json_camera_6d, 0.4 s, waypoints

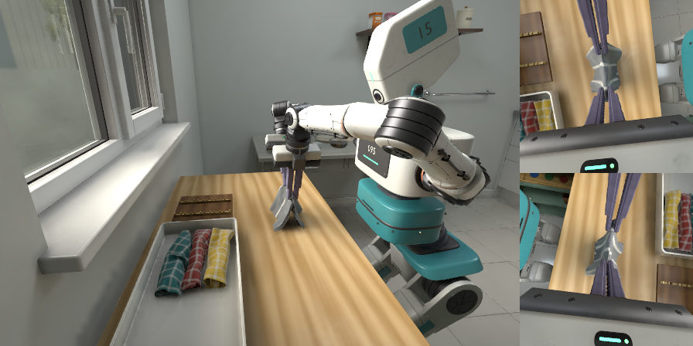R 94 31 952, 6 99 -13, -100 4 -9, 3. L 101 67 859, -1 82 58, 99 -5 9, 9. Base. Camera 485, -1 -94 -34
{"right": {"position": [0.094, 0.031, 0.952], "rotation": [0.080, -0.138, -0.987, -0.995, 0.045, -0.086], "gripper": 0.003}, "left": {"position": [0.101, 0.067, 0.859], "rotation": [-0.099, -0.573, 0.813, 0.995, -0.049, 0.087], "gripper": 0.009}, "base": [0.000, 0.000, 0.000]}

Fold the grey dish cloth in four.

{"right": {"position": [0.094, 0.003, 0.939], "rotation": [0.079, -0.138, -0.987, -0.995, 0.046, -0.086], "gripper": 0.001}, "left": {"position": [0.101, 0.038, 0.846], "rotation": [-0.100, -0.571, 0.815, 0.995, -0.049, 0.087], "gripper": 0.006}, "base": [0.000, 0.000, 0.000]}
